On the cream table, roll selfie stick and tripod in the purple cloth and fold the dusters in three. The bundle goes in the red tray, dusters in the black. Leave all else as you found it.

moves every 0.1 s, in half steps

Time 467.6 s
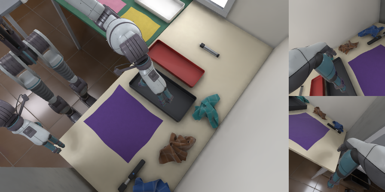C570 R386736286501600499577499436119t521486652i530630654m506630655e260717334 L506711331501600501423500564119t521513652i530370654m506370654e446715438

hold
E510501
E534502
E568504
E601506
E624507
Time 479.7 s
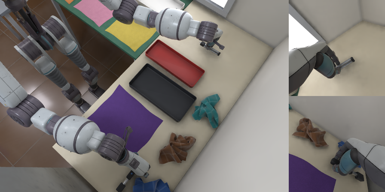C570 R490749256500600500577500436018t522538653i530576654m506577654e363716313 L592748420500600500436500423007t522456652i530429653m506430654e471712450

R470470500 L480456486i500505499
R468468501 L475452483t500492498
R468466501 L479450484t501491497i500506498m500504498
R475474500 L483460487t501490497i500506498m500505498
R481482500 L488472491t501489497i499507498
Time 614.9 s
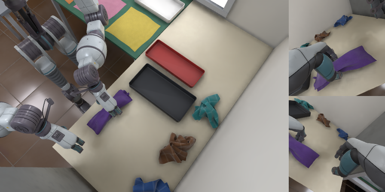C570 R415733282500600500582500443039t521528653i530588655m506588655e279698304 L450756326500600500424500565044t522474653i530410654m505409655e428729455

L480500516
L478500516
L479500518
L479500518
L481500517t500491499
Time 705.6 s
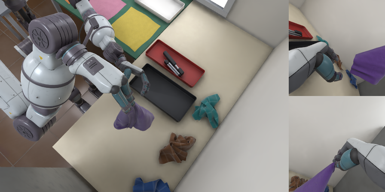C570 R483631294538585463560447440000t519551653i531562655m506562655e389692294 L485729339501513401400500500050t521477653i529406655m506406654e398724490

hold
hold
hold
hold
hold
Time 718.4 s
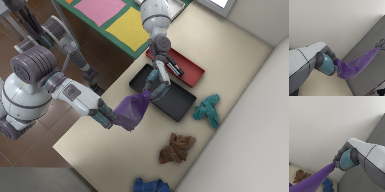C570 R468648287546584471560447441000t519551653i531562655m506562655e358708297 L499703325436523426428517567000t521449652i529433654m507438654e494677493

R474530488505498496500 L520464531494474489500
R473532488503496497500 L520468531496474489500
R473530488502496495500 L521464531496476489500
R472530487503496497500 L521462529497476491500
R474534486505498496500 L519464529497476491500
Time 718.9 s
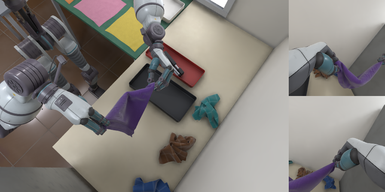C570 R461656284550583476560447441000t519551653i531562655m506562655e342712300 L505693333458526413417527548000t521449653i530433654m507438654e484681504

R474532486503498497500 L519464529494474489500
R474532486503498497500 L519466529494474489500
R473530488503496497500 L519466529496474489500e458528519
R473530488505496496500 L521462529496476489500e464520517
R474530488505496496500 L518466528497476491500
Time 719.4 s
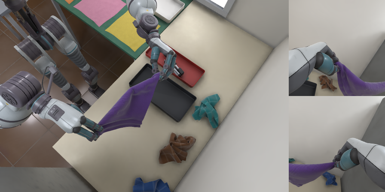C570 R455665281553582480560447441000t519551653i531562655m506562655e327715305 L511684340481527406411537529000t521449653i530433654m507438654e474687510

R480524490 L516470522495480493500
R484522491501498497500 L510482518498486494500
R492512496 L507490508499492496500
hold
hold
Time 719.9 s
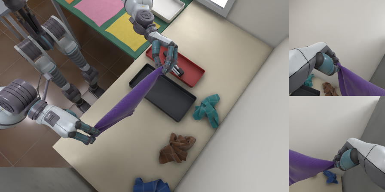C570 R451668279555582482560446441000t519551653i531562655m506562655e319715307 L514679344492526404411541518000t521449653i530433654m507438654e469691511

hold
hold
hold
hold
hold
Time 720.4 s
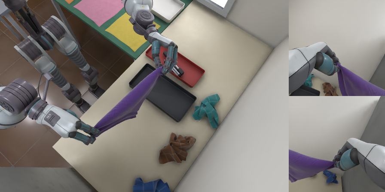C570 R451668279555582482560446441000t519551653i531562655m506562655e319715307 L514679344492526404411541518000t521449653i530433654m507438654e468691511

hold
hold
hold
hold
hold
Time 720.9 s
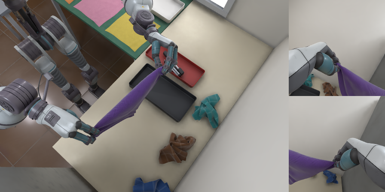C570 R451668279555582482560447441000t519551653i531562655m506562655e319715307 L514679344492526404411541518000t521449653i530433654m507438654e468691511

hold
hold
hold
hold
hold
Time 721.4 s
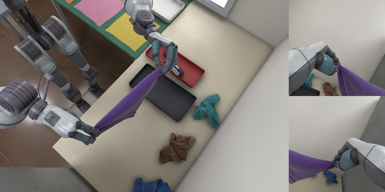C570 R451668279555582482560447441000t519551653i531562655m506562655e319715307 L514679344492526404411541518000t521449653i530433654m507438654e468691511

hold
hold
hold
R506508498503500497500 L498496501
R514516497506500492500 L496490501499500503500
R524530496509502488500 L492482503500500506500
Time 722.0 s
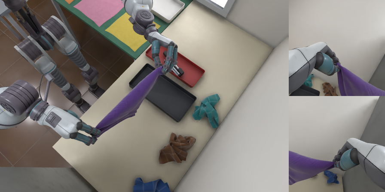C570 R453670279557581484559446440000t519551653i531562655m506562655e319716309 L514678344492526404410540518000t521449653i530433654m507438654e469691511

R530536496509502484500 L491478503501500508500
R533540497510500481500 L489474504503500508500
R532542495510500481500 L488476502501502508500
R534540494512502481500 L488474502501502508500
R534542494512502481500 L488476502501502508500
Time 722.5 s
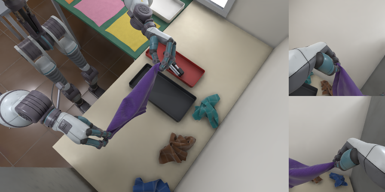C570 R461679278568573490551444434000t519551653i531562655m506562655e319722322 L511672345489526404408534519000t521449653i530433654m507438654e474684513

R535540496510502481500 L489474504503500508500
R533542497510502481500 L491474503503500508500
R533540497512502481500 L488474502500500506500e522472507
R532542495512500481500 L488476502500502506500e519472506
R534542494510500481500 L488476502501502508500e519474506
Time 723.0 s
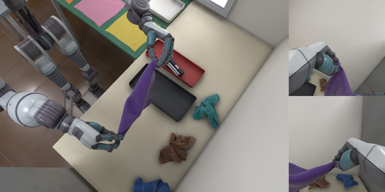C570 R470689278578562497541444428000t519551653i531562655m506562655e322727334 L508666346488526404406527520000t521449653i530433654m507438654e479677515

R534540494510502481500 L488474502501502508500e518474504
R535544496513502483500 L488478502501500508500e517474505
R535540496510502481500 L489472504501500508500e516474503
R534538494510502481500 L489474504501500508500e516474503
R533548497513502483500 L488480502503502508500e516478503
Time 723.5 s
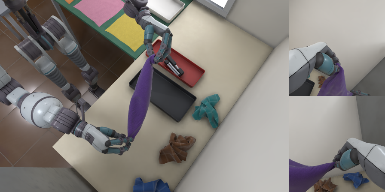C570 R480699276587549502532446422000t519551653i531562655m506562655e327729343 L505660346485526404404520520000t521449653i530433654m507438654e483670516

R535536503514498485500 L489476498500502506500e516482497
R536532511515496488500 L487476494500500506500e514486493
R535526520517494494500 L485480488500500506500e514496485
R533524528520490497500 L485480482502500506500
R530524532521488499500 L484484480502500506500
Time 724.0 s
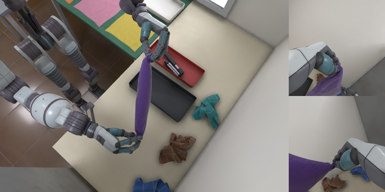C570 R488705279591541510530453417000t519551653i531562655m506562655e332730344 L502655345484525405403515521000t521449653i530433654m507438654e487668513

R532522531521488499500 L484480480502500506500
R532522531519488500500 L483482481502500506500
R533522533519488500500 L485482482502500506500
R533522533521488499500 L485482482501500504500
R535522532521488499500 L485482482499500504500
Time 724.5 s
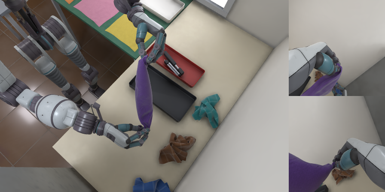C570 R496711288589537526539468414000t519551653i531562655m506562655e335729340 L498650340483526405403510521000t521449653i530433654m507438654e491670506

R535520532520488497500 L484482480500500506500
R533522533521488499500 L484482480
R532524531521488499500 L484482480501500504500
R533522533521488499500e514490467 L483482483502500506500e516504467
R533522533521488499500e513490466 L483482483502500506500e516502467
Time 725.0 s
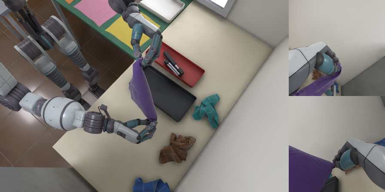C570 R506717298586528543548484414000t519551653i531562655m506562655e339728333 L494645335482526405402505520000t521449653i530433654m507438654e494674497

R535522532518488498500e516488467 L484482480502500506500e515506463
R535524532519488500500e519488464 L484484480502500506500e512510462
R534522530519490500500e518486462 L485482482e513508464
R526518527516492498500e516488467 L486486486499500504500e511506471
R519514519512492498500e512490474 L490488489
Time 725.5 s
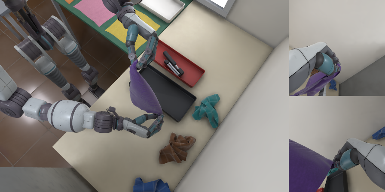C570 R514722307582519555556497417000t519551653i531562655m506562655e343725325 L490641330481526405402501520000t521449652i530433654m507438654e497675489

R510508509506496500500e507494485
Re504496492 L497496499500500500500
hold
hold
hold
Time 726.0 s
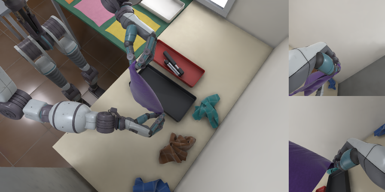C570 R515723308581517557558499418000t519551653i531562655m506562655e344724323 L489640329481526405402500520000t521449652i530433654m507438654e498676487

hold
hold
R499500503 L502498499
hold
hold
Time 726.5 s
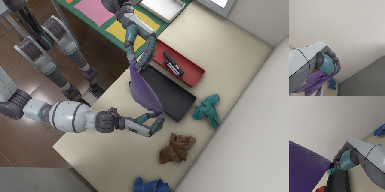C570 R515723309581517557558499418000t519551653i531562655m506562655e344724323 L489640329480526405402500520000t521449652i530433654m507438654e498675487

hold
L502500499
hold
hold
hold
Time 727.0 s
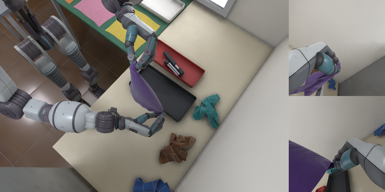C570 R515723309581517557558499418000t519551653i531562655m506562655e344724323 L489640329480526405402500520000t521449652i530433654m507438654e498675487

hold
hold
hold
hold
hold
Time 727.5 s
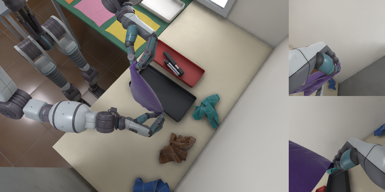C570 R515723309581517557558499418000t519551653i531562655m506562655e344724323 L489640329481526405402500520000t521449652i530433654m507438654e498675487

hold
hold
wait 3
Ri498487495
Rt503510496i498495498m500500498
Rt503497499i499507500m500509499
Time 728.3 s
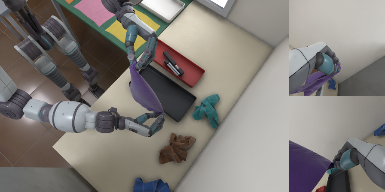C570 R515723309581517557558499418000t519551653i531562655m506562655e344724323 L489640329481526405402500520000t521449652i530433654m507438654e498675487

Rt502490500i499513500m500513500
Rt503490500i500513500m500512500
Rt501492500i500511499m500506500
Rt500497500i500504500
Ri500501500
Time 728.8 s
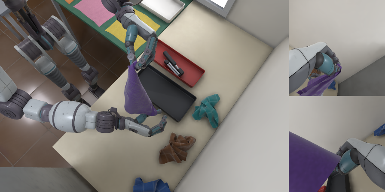C570 R515723309581517557558499418017t521540653i530577654m506576654e344724323 L489640329480526405402500520000t521449652i530433654m507438654e498675487

Rt500497500i500502500m500503500
Rt500494500i500505500m500506500
Rt500494500i500506500m500507500
hold
hold
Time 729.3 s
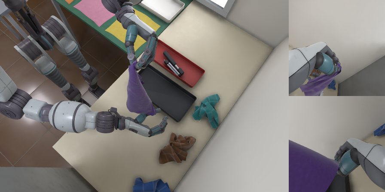C570 R515723309581517557558499418028t521534653i530582654m506582654e344724323 L489640329480526405402500520000t521449652i530433654m507438654e498675487

hold
Rt500497500i500502500m500502500
Rt500494500i500506500m500505500
Rt500492500i500507500m500507500
hold
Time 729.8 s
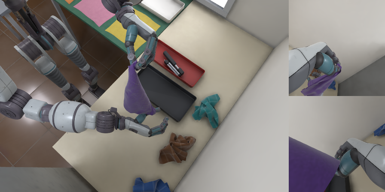C570 R515723309581517557558499418040t521528653i530588655m506588654e344724323 L489640329480526405402500520000t521449652i530433654m507438654e498675487

hold
hold
hold
hold
hold
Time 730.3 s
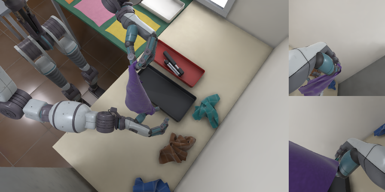C570 R515723309581517557558499418045t521525653i530590655m506591654e344724323 L489640329480526405402500520000t521449652i530433654m507438654e498675487

hold
hold
hold
hold
hold
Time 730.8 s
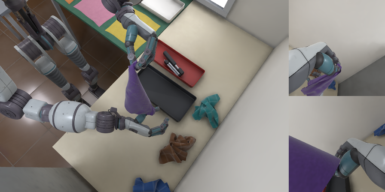C570 R515723309581517557558499418045t521525653i530590655m506591654e344724323 L489640329480526405402500520000t521449652i530433654m507438654e498675487

Re496490476
Re492480452
Re490476442
R499502498e491476446
Re493478451
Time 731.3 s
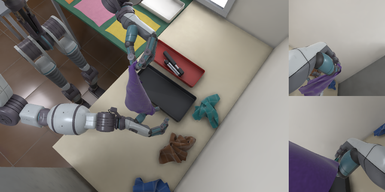C570 R515723309581517557558499418045t521525653i530590655m506591654e342720314 L489640329480526405402500520000t521449652i530433654m507438654e498676487

Re497478456
Re497478461
Re498480465
Re499480466
Re500482470
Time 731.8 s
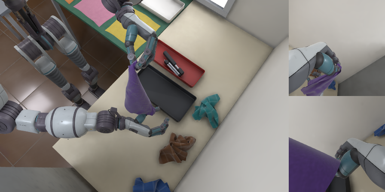C570 R515723309581517557558499418045t521525653i530590655m506591654e342715304 L489640329480526405402500520000t521449652i530433654m507438654e498676487

R499500498e500482470
Re501482472
Re501482474
Re501482474
Re501482474
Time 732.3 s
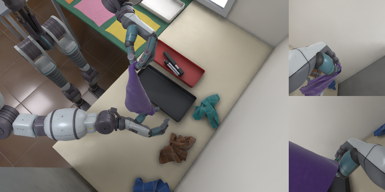C570 R515722308581517557558499418045t521525653i530590655m506591654e342711298 L489640329481525405402500520000t521449652i530433654m507438654e498675487

R494502496
R485500486 L504500499500498500500
R472498474500502500500 L508498497500496500500
R458500466500504500500 L511500494500494500500
R452498460500506500500 L513500493500492500500
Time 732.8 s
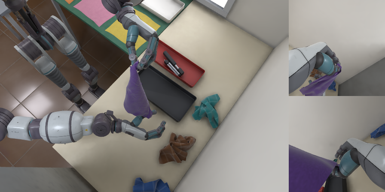C570 R510723304581517556557499418045t521525653i530590655m506591654e337709295 L491640329483526405402500518000t521449652i530433654m507438654e498676486

R449500457500506500500 L513500493500492500500
R451500458 L513500493500492500500
R451500458500504500500 L513500495500492500500
R451500458500506500500 L513500495500494500500
R451500458e454490495 L513500495500494500500
